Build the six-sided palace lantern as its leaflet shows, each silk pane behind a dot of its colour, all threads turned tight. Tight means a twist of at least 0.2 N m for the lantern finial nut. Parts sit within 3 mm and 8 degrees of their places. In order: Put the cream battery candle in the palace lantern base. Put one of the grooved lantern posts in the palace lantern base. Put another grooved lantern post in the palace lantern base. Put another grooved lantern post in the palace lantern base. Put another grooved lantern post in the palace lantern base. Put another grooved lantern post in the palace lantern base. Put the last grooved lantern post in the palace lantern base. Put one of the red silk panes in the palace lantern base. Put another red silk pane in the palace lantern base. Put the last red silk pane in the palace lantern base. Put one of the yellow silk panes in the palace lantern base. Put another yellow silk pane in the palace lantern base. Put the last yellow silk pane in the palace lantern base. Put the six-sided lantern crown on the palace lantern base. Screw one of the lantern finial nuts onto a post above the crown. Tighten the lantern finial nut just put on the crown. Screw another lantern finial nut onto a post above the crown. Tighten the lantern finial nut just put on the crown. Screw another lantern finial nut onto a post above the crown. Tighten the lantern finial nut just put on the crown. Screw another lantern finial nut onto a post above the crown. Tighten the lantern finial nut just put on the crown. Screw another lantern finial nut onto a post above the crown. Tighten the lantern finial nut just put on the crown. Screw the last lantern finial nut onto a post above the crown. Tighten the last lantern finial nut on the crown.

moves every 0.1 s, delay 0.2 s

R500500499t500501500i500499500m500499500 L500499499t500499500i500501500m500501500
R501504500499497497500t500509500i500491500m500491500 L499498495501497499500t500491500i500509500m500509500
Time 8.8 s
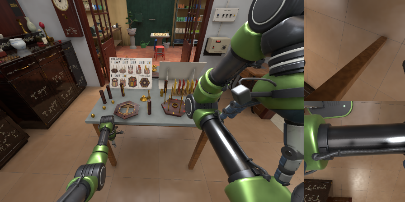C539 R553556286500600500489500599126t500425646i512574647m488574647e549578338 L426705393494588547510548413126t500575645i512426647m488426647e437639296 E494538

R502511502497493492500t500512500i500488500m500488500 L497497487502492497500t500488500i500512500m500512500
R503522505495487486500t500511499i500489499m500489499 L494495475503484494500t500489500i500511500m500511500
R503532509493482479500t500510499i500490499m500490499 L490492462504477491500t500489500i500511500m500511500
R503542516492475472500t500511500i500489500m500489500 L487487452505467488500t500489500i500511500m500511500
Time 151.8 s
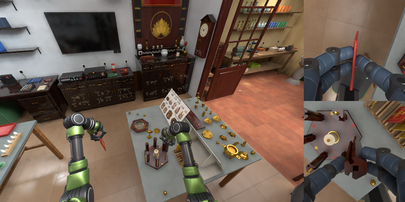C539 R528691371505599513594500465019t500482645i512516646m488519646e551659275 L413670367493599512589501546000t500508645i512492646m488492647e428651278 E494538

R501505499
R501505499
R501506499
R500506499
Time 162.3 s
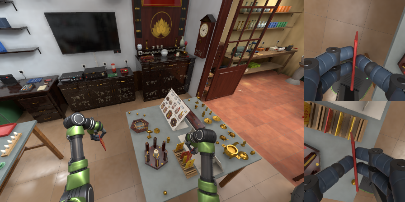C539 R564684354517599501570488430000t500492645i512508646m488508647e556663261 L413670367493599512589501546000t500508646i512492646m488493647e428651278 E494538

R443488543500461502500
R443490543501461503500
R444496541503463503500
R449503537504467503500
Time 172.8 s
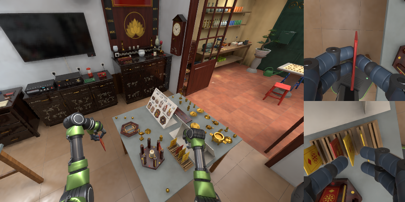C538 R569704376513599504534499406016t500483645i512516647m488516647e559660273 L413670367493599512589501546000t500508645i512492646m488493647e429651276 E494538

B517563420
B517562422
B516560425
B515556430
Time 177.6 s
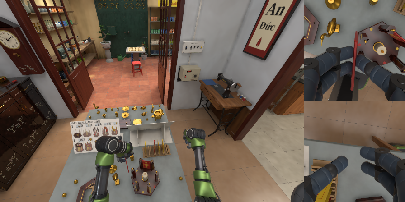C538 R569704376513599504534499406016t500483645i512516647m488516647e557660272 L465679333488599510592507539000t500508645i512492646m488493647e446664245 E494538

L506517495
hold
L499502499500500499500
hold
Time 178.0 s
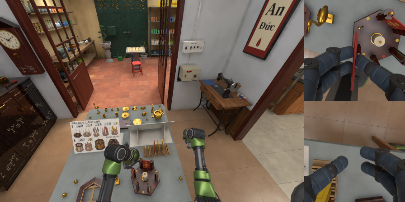C538 R569704376513599504534499406016t500483645i512516647m488516647e557660272 L470685330488599510592507538000t500508645i512492646m488493647e446664240 E494538

hold
hold
hold
L501505499501500498500
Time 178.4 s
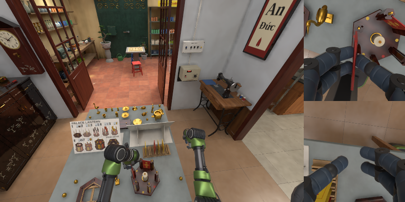C538 R569704376513599504534499406016t500483645i512516647m488516647e557660272 L469685329489599510592507538000t500508645i512492646m488493647e445664240 E494538

L501510499501500497500
L501515498
L501516498
L500511499
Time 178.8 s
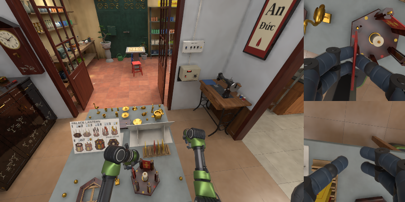C538 R569704376513599504534499406016t500483645i512516647m488516647e557660272 L470688329491599510592504538000t500508645i512492646m488493647e445664238 E494538

L500506499
hold
hold
hold
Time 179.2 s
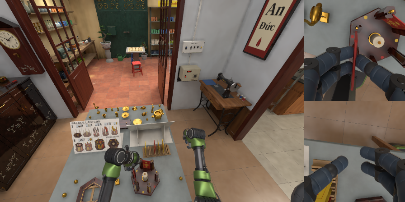C538 R569704376513599504534499406016t500483645i512516647m488516647e557660272 L470691330491599510592504538000t500508645i512492646m488493647e445664237 E494538

hold
L500501498
L499503498501501499500
L499505498
L499506499
L500506499
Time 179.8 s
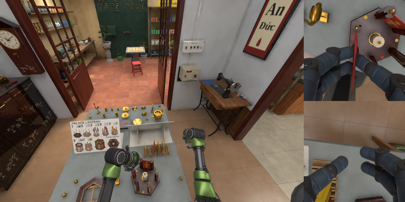C538 R569704376513599504534499406016t500483645i512516647m488516647e557660272 L470692329492599511593504538000t500508645i512492646m488493647e445664236 E494538

L500506499
L500506499
L500506499
hold
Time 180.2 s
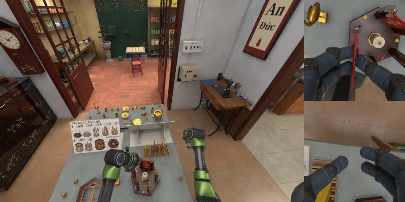C538 R569704376513599504534499406016t500483645i512516647m488516647e557660272 L470694329492599511593503537000t500508645i512492646m488493647e445664235 E494538

hold
hold
L500509499
L500519499
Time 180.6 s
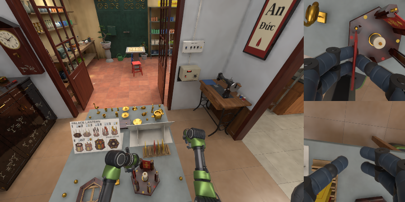C538 R569704376513599504534499406016t500483645i512516647m488516647e557660272 L470696329492599511593503537000t500508645i512492646m488493647e444664235 E494538

L500528499
L499531499
L499532499
L499532499
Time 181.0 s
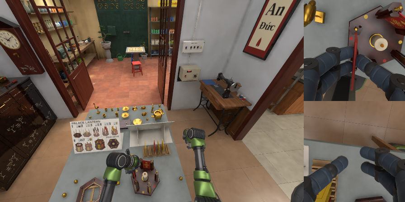C538 R569704376513599504534499406016t500483645i512516647m488516647e557660272 L470702330492599511593503537000t500508645i512492646m488493647e444664233 E494538

L500532499
L500532499
L500531499
L500528499
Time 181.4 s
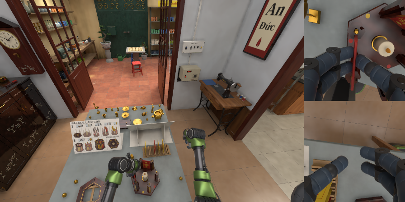C538 R569704376513599504534499406016t500483645i512516647m488516647e557660272 L470714330492599511593503537000t500508645i512492646m488493647e444664232 E494538

L500522499
L500515499
L500508499
hold
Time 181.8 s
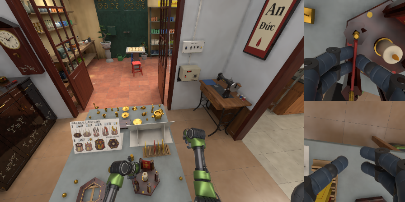C538 R569704376513599504534499406016t500483645i512516647m488516647e557660272 L470724330492599511593503537000t500508645i512492646m488493647e444664231 E494538

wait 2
Lt500489495i500510495m500510495
Lt500496499i500504499m500504499
Lt500501500i500499500m500499500
L499499499t500502500i500498500m500498500
Lt500503499i500497499m500497499
Lt500504500i500496500m500496500
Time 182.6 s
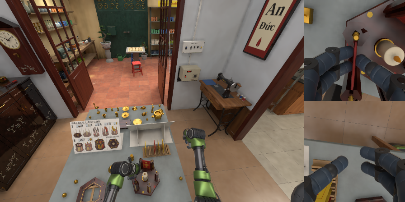C538 R569704376513599504534499406016t500483645i512516647m488516647e557660272 L470725330492599511593503537002t500510646i512490646m488491647e444664231 E494538

L500499499t500507500i500493500m500494500
Li500496501
Lt500503500
hold
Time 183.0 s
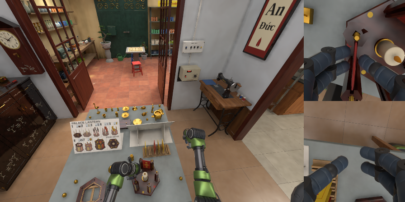C538 R569704376513599504534499406016t500483645i512516647m488516647e557660272 L470725330492599511593503537012t500515646i512485646m488486647e444664231 E494538

hold
L500499499
L500496499
L500488499
L499477499
L499464498
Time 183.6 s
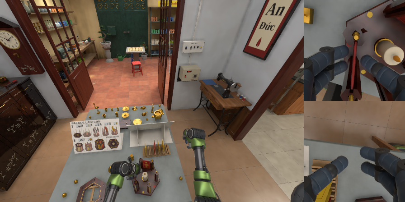C538 R569704376513599504534499406016t500483645i512516647m488516647e557660272 L470724330492599511593503537016t500517646i512484647m488484647e444664231 E494538

L500452499
L500443499
L500440499
L500448499
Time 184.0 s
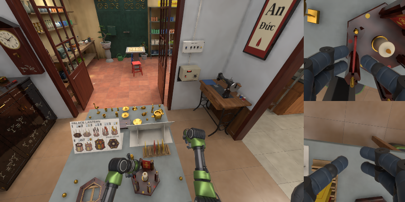C538 R569704376513599504534499406016t500483645i512516647m488516647e557660272 L470711330493599512593503537016t500517646i512484647m488484647e444664231 E494538

L500461499
L500478499
hold
L499497499
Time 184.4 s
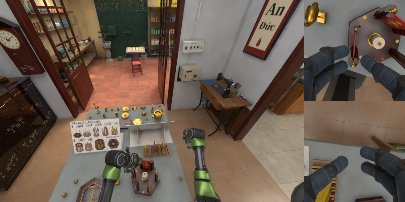C538 R569705376513599504534499406016t500483645i512516647m488516647e557660272 L470694330492599512593503537016t500517646i512484647m488484647e444664235 E494538

hold
hold
B500500499
B500501493
B502504483
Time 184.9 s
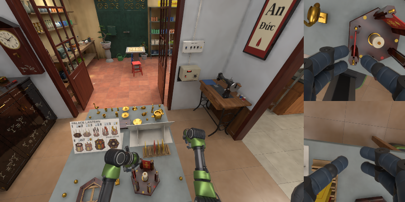C538 R569704376513599504534499406016t500483645i512516647m488516647e557660272 L470693330492599511593503537016t500517646i512484647m488484647e445664236 E494538

B503508470
B504512458
B505515447
B507517438
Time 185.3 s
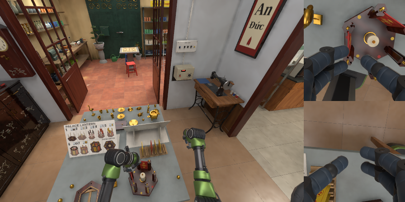C538 R569705376513599504534499406016t500483645i512516647m488516647e556660272 L470693330492599511593503537016t500517646i512484647m488484647e444664236 E494538

B508518431
B508520425
B508521422
B508521422
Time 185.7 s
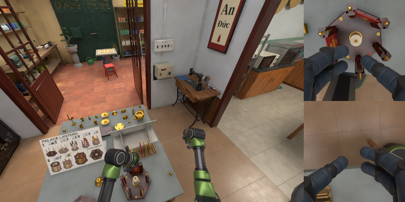C538 R569704376513599504534499406016t500483645i512516647m488516647e557660273 L470693330492599511593503537016t500517646i512484647m488484647e446664234 E494538

B508520424
B508519427
B508518432
B506516440
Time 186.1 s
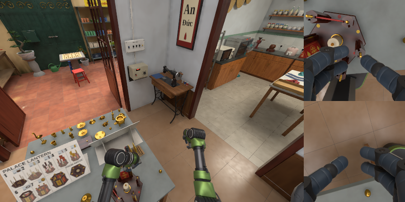C538 R569704376513599504534499406016t500483645i512516647m488516647e557660272 L470693330492599511593503537016t500517646i512484647m488484647e445664236 E494538

B505513450
B504510462
B503507474
B501504486
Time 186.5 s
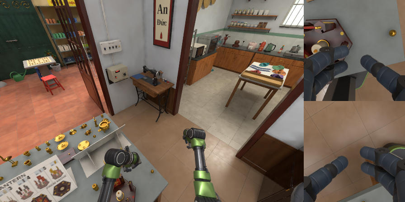C538 R569704376513599504534499406016t500483645i512516647m488516647e557660272 L470693330492599511593503537016t500517646i512484647m488484647e445664236 E494538

hold
hold
L498500500
L489504506500497500500
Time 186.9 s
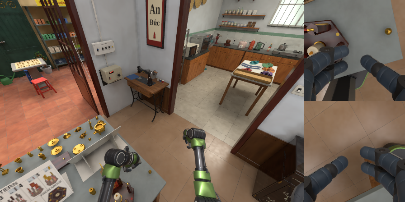C538 R569704376513599504534499406016t500483645i512516647m488516647e557660271 L470693329492599511593503537016t500517646i512484647m488484647e445664235 E494538

L478508514500494500500
L462515524499490500500
L450519532499487501500
L442522537500485501500
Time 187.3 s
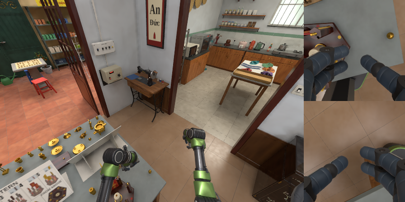C538 R569704376513599504534499406016t500483645i512516647m488516647e557660272 L465695333492599511591503541016t500517646i512484647m488484647e444664237 E494538

L438523538500484501500
L437523539501483501500
L437523539501484502500
L439524538501484502500
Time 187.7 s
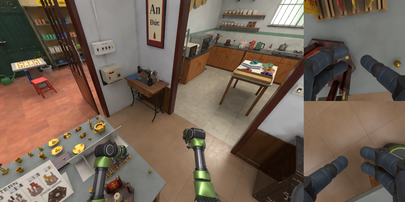C539 R569704376513599504534499406016t500483645i512516647m488516647e557660272 L446703345490599508582504557016t500517646i512484647m488484647e443664245 E494538

L445525534501486502500
L460526524501490501500
L477525513501494501500
L491518504
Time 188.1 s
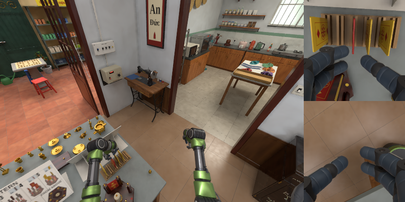C539 R569704375513599504534499406016t500483645i512516647m488516647e557660271 L424713359487599506570505572016t500517646i512484647m488484647e438660259 E494538

hold
hold
hold
hold
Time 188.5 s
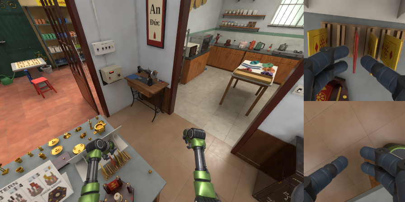C539 R569704375513599504534499406016t500483645i512516647m488516647e557660271 L422718360487599506568505573016t500517646i512484647m488484647e437660260 E494538

hold
hold
L501507500
L501515500500501500500
L501521500
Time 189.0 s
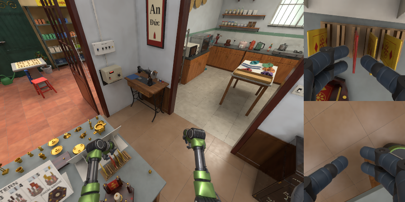C539 R569704375513599504534499406016t500483645i512516647m488516647e557660271 L422718361486599506568505573016t500517646i512484647m488484647e438660260 E494538

L500522500
L500521499
L500518499500500501500
L500511498
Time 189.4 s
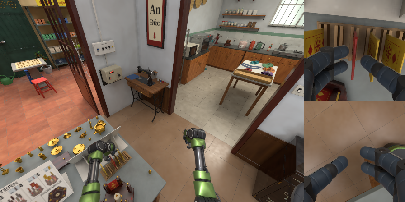C539 R569704375513599504534499406016t500483645i512516647m488516647e557660271 L422724361487599506569505572016t500517646i512484647m488484647e437660261 E494538

hold
hold
hold
hold
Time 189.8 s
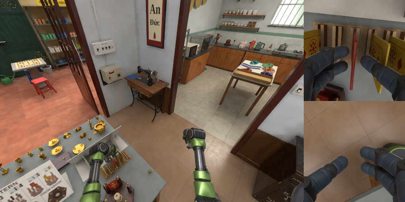C539 R569704375513599504534499406016t500483645i512516647m488516647e557660271 L422729361486599506569506572016t500517646i512484647m488484647e437660261 E494538

Lt500495500i500506500m500506500
hold
Lt500495500i500506500m500506500
Lt500495500i500506500m500506500
Lt500495500i500506500m500506500
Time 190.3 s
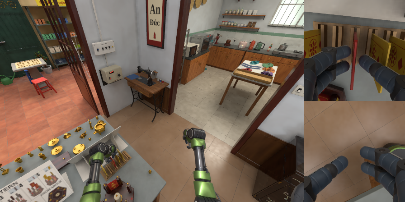C539 R569704375513599504534499406016t500483645i512516647m488516647e557660271 L422729361486599506569506572008t500514646i512488647m488488647e437660261 E494538

Lt500497500
Lt500494497i500505497m500505497
L500500499t500488494i500509495m500509495
Lt500483491i500512493m500512493
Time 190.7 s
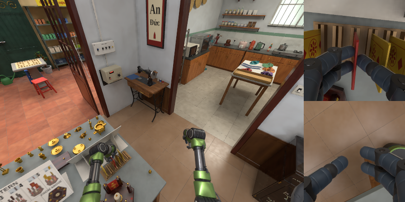C539 R569704375513599504534499406016t500483645i512516647m488516647e557660271 L422729361486599506569506572001t500511646i512493648m488493648e437660261 E494538

Lt500485492
Lt500485492i500513494m500513494
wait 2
L500489499
L500477499
L500461499
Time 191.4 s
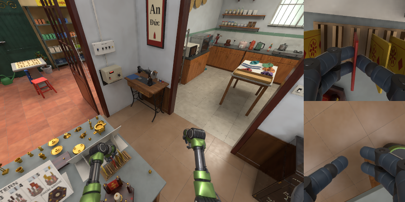C539 R569704375513599504534499406016t500483645i512516647m488516647e557660271 L422729361486599506569506572000t500509645i512493646m488493646e437660261 E494538

L500450499
L501440499
L502435496499501500500
L507435488499504500500
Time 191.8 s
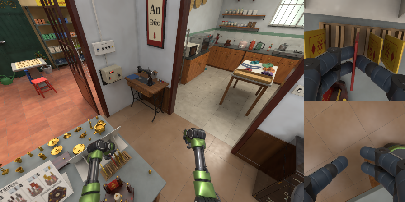C539 R569704375513599504534499406016t500483645i512516647m488516647e557660271 L422718361486599506569506572000t500508645i512493646m488493646e438660260 E494538

L513437477499508501500
L524445464499513501500
L533452455500517501500
L540461448500520500500
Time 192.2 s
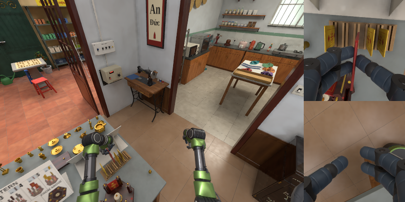C539 R569705375513599504534499406016t500483645i512516647m488516647e557660271 L425693356485599507573506568000t500508645i512493646m488493646e439661258 E494538

L544467445501522499500
L545476443500523499500
L546484441499524500500
L545492439499525501500
